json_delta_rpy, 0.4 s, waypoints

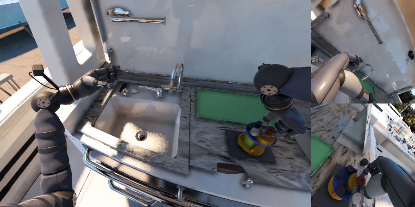R 433 -336 149, 1 0 -100, -16 -99 0, 10, tips 16 29 125, 16 64 125, 7 45 63, -10 43 56, -22 42 51. L 520 204 256, 14 -99 7, -99 -13 8, 96, tips 15 12 123, 21 -106 124, 4 -106 125, -13 -107 122, -28 -104 102. Base. Camera 131 11 542, 69 8 -72, 12 -99 0

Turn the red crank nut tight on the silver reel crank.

{"right": {"position": {"x": -0.1, "y": -0.7, "z": 0.4}, "rotation": {"roll": -0.1, "pitch": 0.4, "yaw": 10.8}, "grip": 0.17, "thumb": {"thumb_x": 0.4, "thumb_y": -5.1, "thumb_z": 0.3}, "index": {"index_x": 0.0, "index_y": 4.7, "index_z": 0.2}, "middle": {"middle_x": 0.0, "middle_y": -0.2, "middle_z": 0.2}, "ring": {"ring_x": -0.1, "ring_y": 0.2, "ring_z": -0.4}, "little": {"little_x": 0.4, "little_y": 0.0, "little_z": 0.1}}, "left": {"position": {"x": -0.6, "y": -0.7, "z": 0.7}, "rotation": {"roll": 0.0, "pitch": -0.1, "yaw": 0.0}}}
